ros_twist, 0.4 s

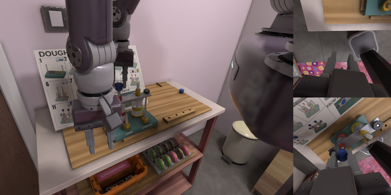R 482 -16 207, 2 0 -100, -77 -64 -1, 29. L 365 191 151, 1 0 -100, -60 -80 -1, 33. Base. Camera 148 371 438, 42 -76 -49, -85 -52 7

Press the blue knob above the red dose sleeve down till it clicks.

right_twist: {linear: {x: 0.014, y: 0.005, z: 0.042}, angular: {x: 0.01, y: -0.01, z: 0.00}}
right_gripper: {position: 0.039}
left_twist: {linear: {x: 0.004, y: 0.000, z: -0.002}, angular: {x: 0.00, y: 0.00, z: 0.00}}
left_gripper: {position: 0.033}
cmd_vel: {linear: {x: 0.000, y: 0.000}, angular: {z: 0.000}}
